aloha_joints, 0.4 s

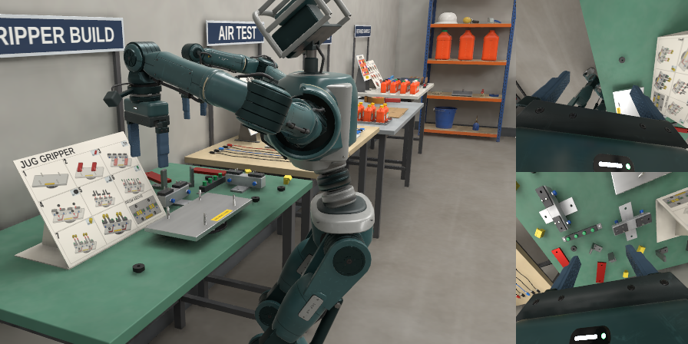R joints 117 64 -98 104 -73 103 -112, 419 -319 294, -1 1 -100, 45 89 1, 82. L joints 143 72 -122 106 -71 104 -103, 381 383 316, 0 0 -100, 71 -71 0, 110. Torso joints 388. Base. Camera 65 1425 578, 7 -96 -27, -100 -8 0
[2.494, 1.264, -2.133, 1.851, -1.231, 1.813, -1.803, 1.00, 2.045, 1.116, -1.716, 1.816, -1.281, 1.791, -1.959, 0.75, 0.388, 0.000, 0.000, 0.000]

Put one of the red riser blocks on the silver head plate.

[2.494, 1.263, -2.133, 1.850, -1.231, 1.814, -1.803, 1.00, 1.999, 1.218, -1.748, 1.762, -1.361, 1.766, -1.559, 0.64, 0.388, 0.000, 0.000, 0.000]
